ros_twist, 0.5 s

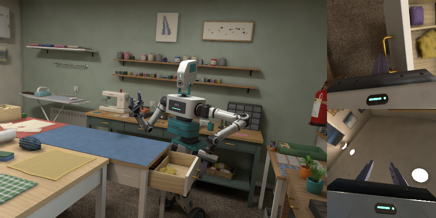R 504 -106 501, 49 57 66, -85 12 52, 60. L 363 492 38, 29 -5 -96, 47 -86 18, 0. Base. Camera 1539 1364 724, -66 -73 -17, -75 66 8

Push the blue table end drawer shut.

right_twist: {linear: {x: 0.000, y: 0.000, z: 0.000}, angular: {x: 0.00, y: 0.00, z: 0.00}}
right_gripper: {position: 0.060}
left_twist: {linear: {x: 0.058, y: -0.105, z: 0.000}, angular: {x: -0.08, y: 0.00, z: -0.03}}
left_gripper: {position: 0.000}
cmd_vel: {linear: {x: 0.000, y: 0.000}, angular: {z: 0.000}}
